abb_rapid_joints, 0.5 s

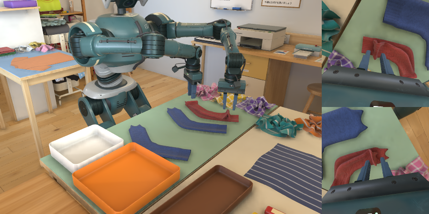R joints 95 -18 -105 83 -83 73 -141, 307 175 57, -1 1 -100, -87 49 1, 30. L joints 94 34 -107 86 95 -75 -11, 515 174 58, -1 0 -100, -88 -47 1, 29. Torso joints 292. Base. Camera 1040 -816 565, -62 66 -42, 73 69 -1
T_ROB_R: MoveAbsJ [95.0,-18.2,-105.4,83.3,-82.7,73.4,-140.8], vmax, fine, tool0;
T_ROB_R: g_MoveTo 29.7;
T_ROB_L: MoveAbsJ [94.2,34.1,-107.4,86.1,95.0,-75.4,-10.9], vmax, fine, tool0;
T_ROB_L: g_MoveTo 29.4;
Set_torso [291.7];
Set_base [0.0,0.0,0.0];

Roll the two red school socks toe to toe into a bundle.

T_ROB_R: MoveAbsJ [91.9,-18.6,-108.5,81.3,-84.8,71.1,-141.8], vmax, fine, tool0;
T_ROB_R: g_MoveTo 19.2;
T_ROB_L: MoveAbsJ [92.2,33.6,-109.9,86.6,93.4,-71.6,-9.5], vmax, fine, tool0;
T_ROB_L: g_MoveTo 19.3;
Set_base [-0.2,-0.2,0.0];
